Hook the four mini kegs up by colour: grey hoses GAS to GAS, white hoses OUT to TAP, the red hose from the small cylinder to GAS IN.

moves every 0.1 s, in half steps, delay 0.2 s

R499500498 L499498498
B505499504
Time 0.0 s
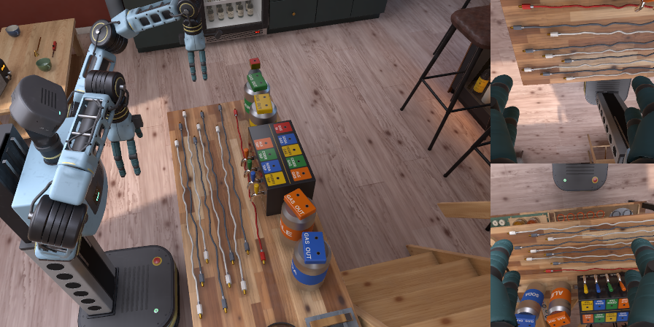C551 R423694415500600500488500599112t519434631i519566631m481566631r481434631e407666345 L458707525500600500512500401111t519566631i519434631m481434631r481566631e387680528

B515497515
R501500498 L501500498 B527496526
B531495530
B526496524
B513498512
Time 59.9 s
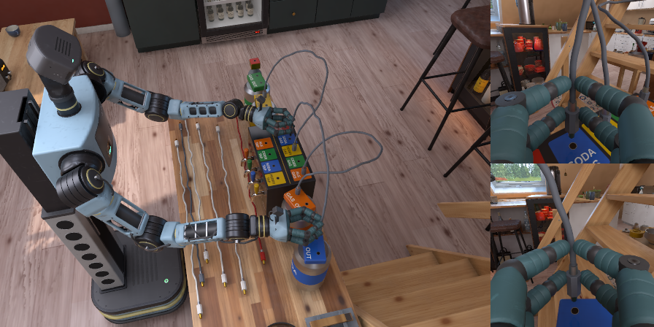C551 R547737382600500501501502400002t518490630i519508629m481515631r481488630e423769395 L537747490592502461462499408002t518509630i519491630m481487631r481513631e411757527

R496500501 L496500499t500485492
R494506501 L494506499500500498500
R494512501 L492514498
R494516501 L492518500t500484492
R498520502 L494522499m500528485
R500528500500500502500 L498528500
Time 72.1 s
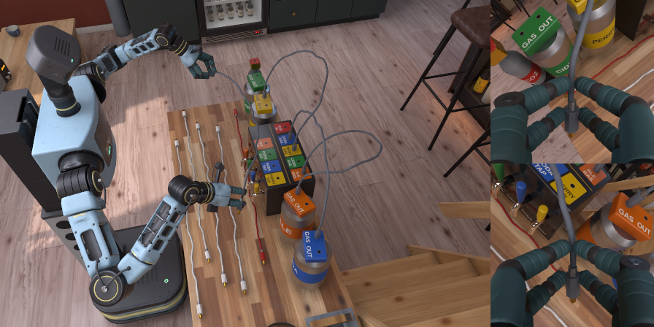C551 R495748416568564536570458443001t519491629i519508629m481513630r481487630e411746346 L465739558571571494464529411002t518510629i519491629m481487630r481513630e362738578

R584484616561540454500 L572488526476448431500
R583488618563538456500i500466475 L573488522476450429500
R582490622562536460500 L578490519478456432500
R585492620556530469500e501540705 L585490512480466439500
R584494614548522477500t500523486e513508687 L593490506484478450500
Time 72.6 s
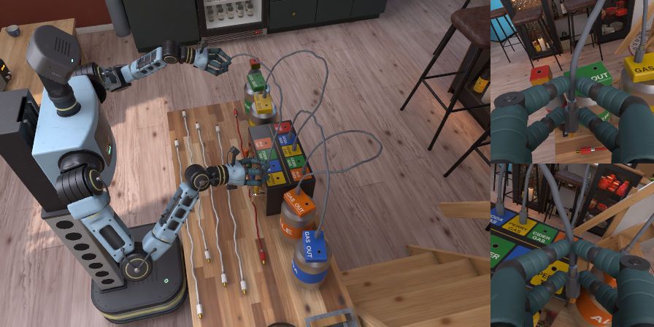C551 R514743438592524532538473412001t519491629i519508629m481513630r481487630e416768375 L481734565593533517511518402002t518510629i519491629m481487630r481513630e365756566

R582498593534512485500e527484641 L592496501489488465500
R578506568522506492500e534472599 L586504500495496476500
R569516541511502496500e536470563 L575516504
R560524523e532472542 L564524506
R544526514e523478525 L545526508
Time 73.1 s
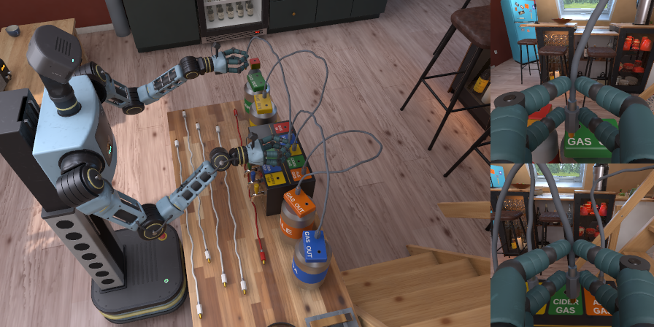C551 R532741458598502521521498402001t519491629i519508629m481513630r481487630e419771409 L499733568595505530530500405002t518510629i519491629m481487630r481513630e380768549

R531522507e517484516 L532520505
L516512501
hold
hold
hold
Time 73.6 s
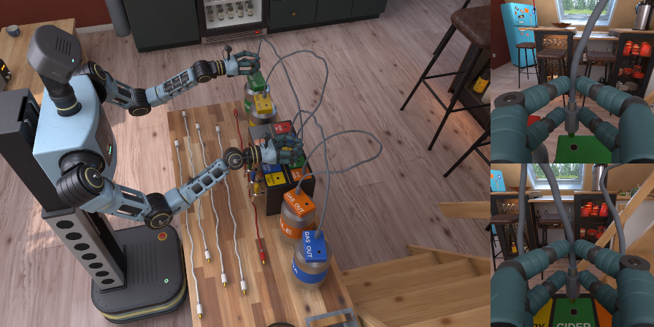C551 R542746462598500520520500402001t519491629i519508629m481513630r481487630e423767414 L509737570595502530530499405002t518510629i519491629m481487630r481513630e386767546

hold
hold
L499498496i500538469
hold
R499498496
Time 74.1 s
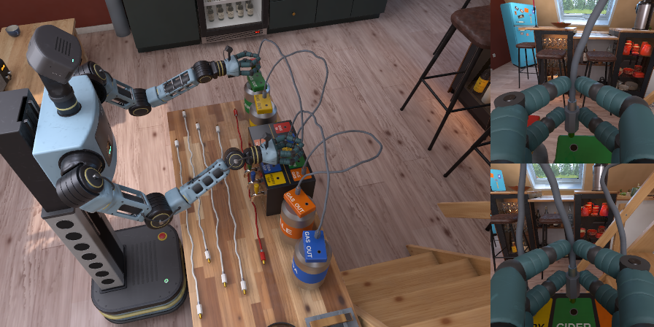C551 R542746462598501520520500402001t519491629i519508629m481513630r481487630e423767415 L509737570595502530530499405002t518510629i519491629m481487630r481513630e387767546

hold
hold
hold
hold
R496506499 L493506494500500498500
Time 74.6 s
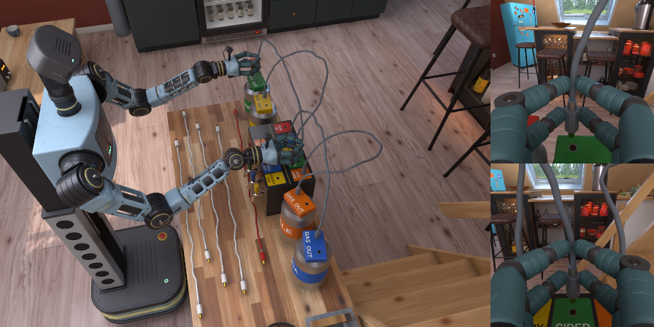C551 R542746462598501520520499402001t519491629i519508629m481513630r481487630e424767414 L509737570595502530530499405002t518510629i519491629m481487630r481513630e387767546

R494512499502500498500 L491512492
R495518497 L491518492
R497520497 L495520495
R498526498500500500500 L498526498
R502534500 L502534498
R506542501500500502500 L506542501500500502500
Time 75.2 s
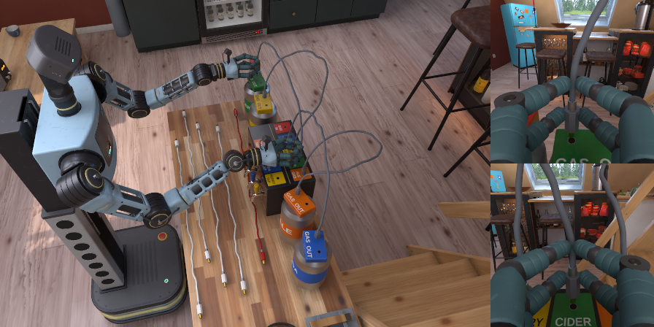C551 R542749461598500520520500402001t519491629i519508629m481513630r481487630e422767415 L509740569596501530530499404002t518510629i519491629m481487630r481513630e385768544

R510546502499500504500 L508546502499500504500
R512548503499500506500 L513548505497500505500
R516548503498502508500 L515548505496500507500
L517548506
Rm500461473 L515538505
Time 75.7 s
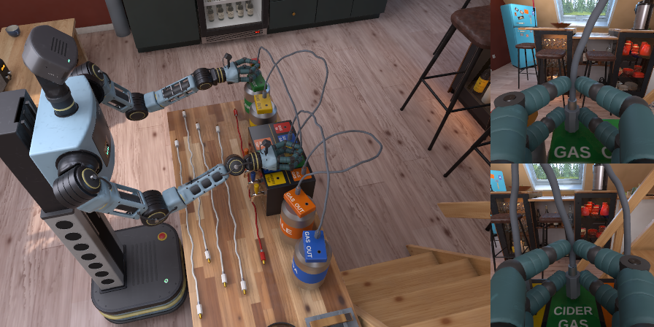C551 R542753461598500521521500402001t519491629i519508629m481513630r481487630e421767418 L508744569596500529529499404002t518510629i519491629m481487630r481513630e385769542

R510524502499500504500e498506489 L510526502499500506500
R502510500500500502500 L504512501500500502500
R498498500500500500500 L498502498
R494490499 L495494497500500500500e486502509
R494490499 L495492497e490500508
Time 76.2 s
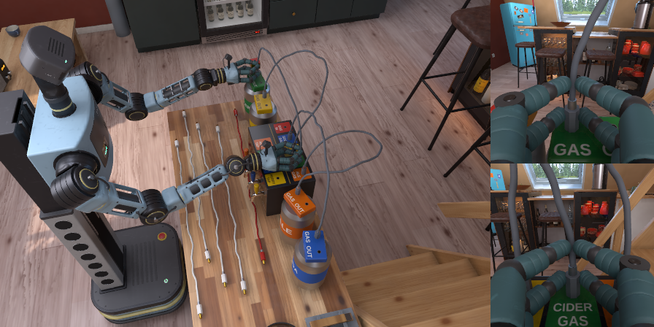C551 R542754461598500520520500402001t519491629i519508629m481513630r481487630e422767418 L509745569596501529529499404002t518510629i519491629m481487630r481513630e386769542

R494490499500500498500
hold
hold
hold
Rt500522487i500467476m500462474r500537475 Li500538470m500542469r500459469
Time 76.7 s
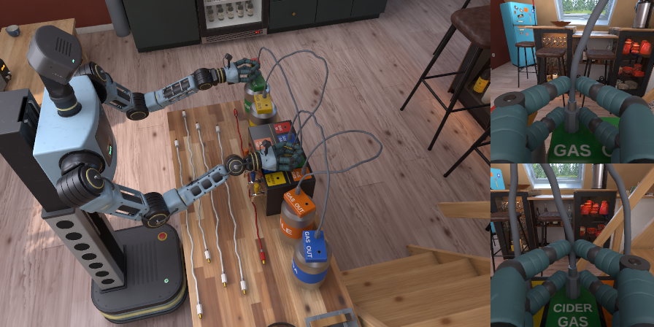C551 R542754461598500520520500402001t519491629i519508629m481513630r481487630e420768416 L509745569596501529529499404002t518510629i519491629m481487630r481512630e384769543

Rt500515492i500476485m500470483r500528484 Lt500481489i500529480m500533479r500468479
Rt500500499i500496497m500490495r500508496 L493494496t500498498i500507496m500512495r500489495
Rt500489502i500511502m500506500r500493501 Lt500510502i500489502m500494501r500507501
Rt500487502i500514502m500508500r500491501 Lt500512502i500486502m500492501r500509501
Rt500488502i500514502m500508500r500490501 L495494497t500512502i500484502m500491501r500510501
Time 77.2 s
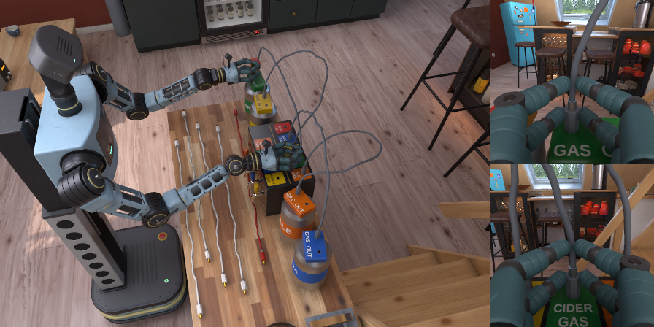C551 R542754462598500520520500402002t519491629i519509629m481514630r481487630e420768416 L509745569596501529529499404003t518510629i519491629m481486630r481513630e383769543

Rt500495501i500507501m500505501r500494501 Lt500505501i500493501m500494501r500506501
Rm500501500r500498500 Lt500501500m500498500r500502500
R498502498t500501500 L500502498t500499500i500501500
R489496496m500499500r500501500 L489496496m500501500r500499500
R475490491i500499500 L473490490
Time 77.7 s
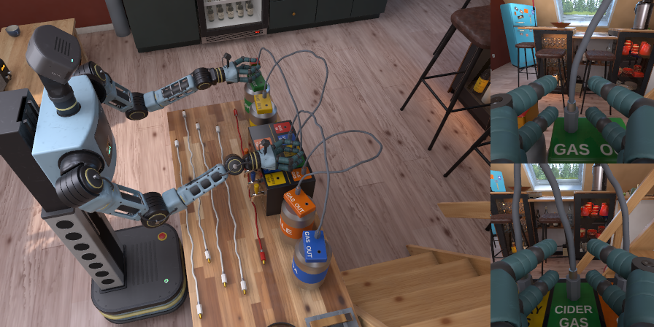C551 R541753462598499520520500402028t519478631i519522631m481522631r481478631e420768416 L508744569596501529529499404029t518523631i519478631m481477631r481522631e384769543

R452484486495498503500 L450484483503500503500
R431480479487498505500 L431478477510502508500
R413482469473494513500e478524413 L422476473520504521500
R402488459459490518500e488516393 L423474469528506533500
R402494442447486528500e500502373 L430476463535508546500
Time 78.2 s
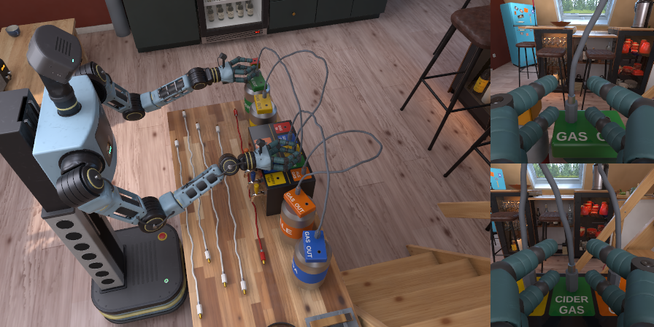C551 R536751460598501521521498402027t519478631i519521631m481522631r481478631e417771412 L502742567596502529529501404027t518522631i519478631m481478631r481522631e379771544

R403498428440484534500e511488373 L437478460539510555500
R406498412436484540500e518476377 L442480457538512563500
R408498403435482543500 L444482457535516567500
R415498398437480546500 L446484458532520568500
R426498394441478549500 L449488461528524569500
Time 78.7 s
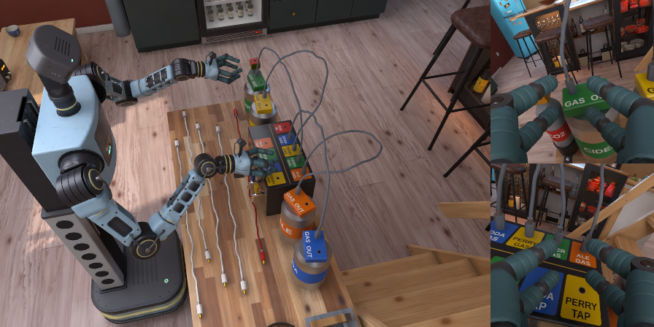C551 R517749448594526523531470410026t519479631i519521631m481522631r481479631e416772389 L488738560593524527519530407027t518522631i519478631m481478631r481521631e372763558

R439504393446476552500 L453502461524528569500
R450512391450476553500 L457520464518532567500
R459528385454474552500 L461544463514538566500
R465544378459472550500 L462566465511542564500
R470558371463468549500 L463586463509546563500
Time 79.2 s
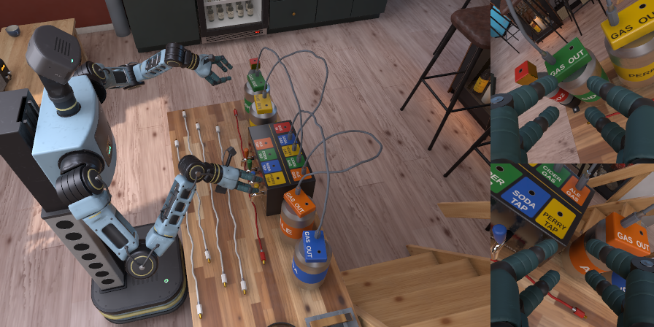C551 R502751427576563519556452433026t519479631i519521631m481522631r481479631e421763371 L478739552577560521486549414027t518522631i519478631m481478631r481521631e380750568

R473568367467466548500 L465600464506548559500
R479574371471462549500 L468610467506552559500
R482578375473460548500 L472616467504554556500
R486580384473456548500 L476616470507560555500
R488580393474452546500 L479612473507562553500
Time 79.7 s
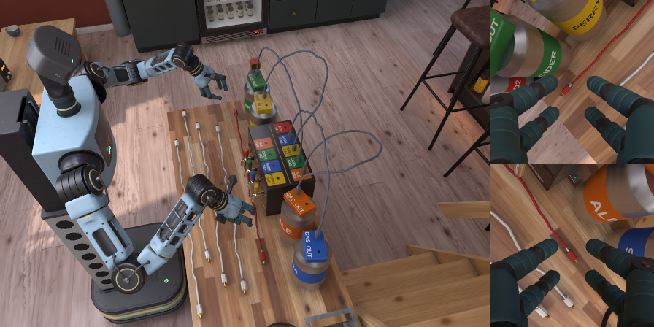C551 R496764402546588513584462461026t519479631i519521631m481522631r481479631e417755357 L471757544550587506441539429027t518522631i519478631m481478631r481521631e384748569

R489576406476448544500 L482604478508566551500
R490572420479448541500 L488596479508564547500
R495568440483452533500 L495582485508556541500
R495562454486460526500 L501570488508544530500
R496550469491474514500 L502552492504528517500
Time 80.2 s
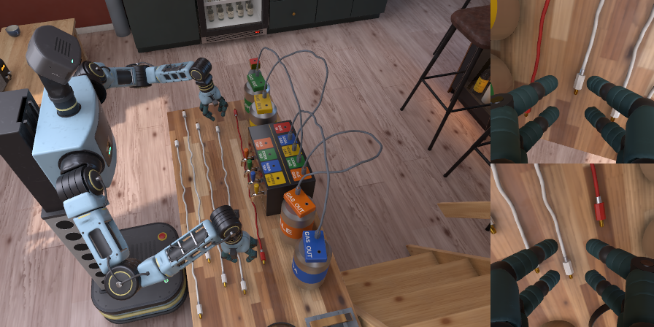C551 R493780381512599507599488497026t519479631i519521631m481522631r481479631e417748350 L466780539514599497407512465027t518522631i519478631m481478631r481521631e390749565

R496536481494486507500 L501538496
R496520489
L498510500
L498502500500500500500
hold
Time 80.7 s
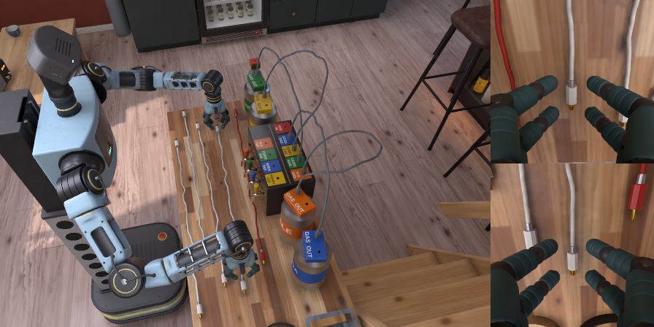C551 R492790374500600501599500516026t519479631i519521631m481522631r481479631e419747351 L466791537500600499401500485027t518522631i519478631m481478631r481521631e395750561

hold
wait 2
R497498503 L498498502
L497500503
R497498503
hold
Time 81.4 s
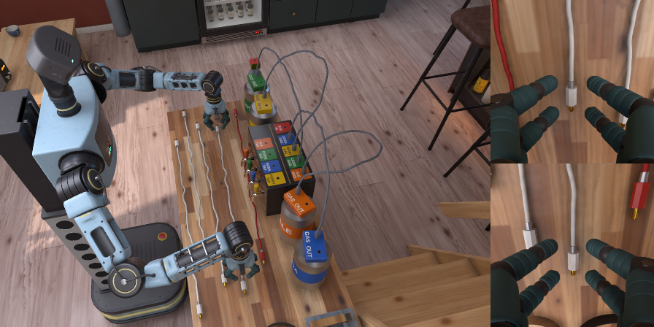C551 R492791373500600501599500516026t519479631i519521631m481522631r481479631e419747351 L466791537500600499401500485027t518522631i519478631m481478631r481521631e395750561

hold
hold
R498514500500502500500t500504499i500495499m500495499r500506499 L498514498t500496499i500505499m500506499r500495499
R500532500t500515494i500477491m500477491r500523491 L501532496t500484494i500523491m500524490r500477491
R500550500t500505499i500492498m500492498r500508498 L501550496t500494499i500508498m500509498r500492498
R500558500t500515494i500477489m500477489r500523489 L500558498t500484494i500523489m500523489r500477489
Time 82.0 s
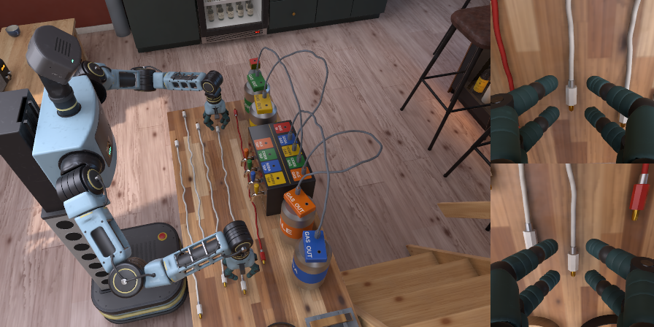C551 R492791374500600501599500516025t519479631i519520631m481521631r481480631e419747351 L466791537500600499401500485025t518521631i519479631m481479631r481521631e394750561

R498554502t500494503i500510504m500509504r500490504 L498554500t500506503i500491504m500490504r500509504
R498544502i500512505m500511505 L498546502
R498528502 L498528502
Rm500507502 Lm500493502r500508503
Rm500503501 Lm500497501r500505502
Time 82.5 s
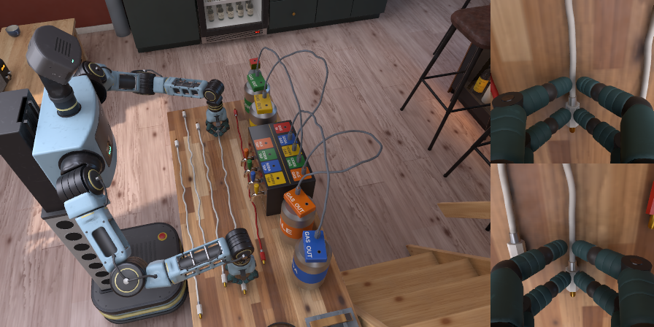C551 R493801374500600501599500515009t519486630i519511629m481512629r481488629e419750353 L467802537500600499401500485008t518514630i519489629m481488629r481511628e394753559

Lm500498501r500503501
Lt500501500m500498501
Rr500499501
Rt500504500i500496500m500497500r500504500 Lt500496501i500504501m500503501r500497501
L498504500
